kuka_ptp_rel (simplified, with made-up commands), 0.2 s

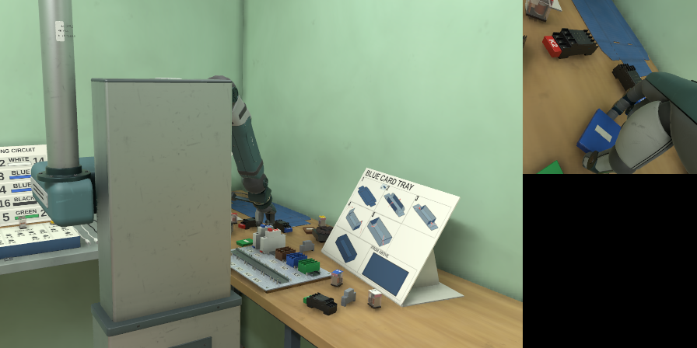R joints 57 80 67 -4 3, 444 -564 15, 3 1 -100, 51 -86 0, 32, tips 16 14 125, 15 79 126, 6 44 70. Torso joints 792. Base. Camera -1022 361 556, 84 -52 -19, -52 -85 2

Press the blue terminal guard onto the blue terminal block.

PTP_REL {A1 0.00, A2 -0.14, A3 0.09, A4 0.04, A5 0.00}
GRIP(16.2)
SET_thumb({thumb_x 0.4, thumb_y 9.2, thumb_z -1.9})
SET_index({index_x 0.8, index_y -8.4, index_z -1.9})
SET_middle({middle_x 0.0, middle_y 0.1, middle_z -1.5})
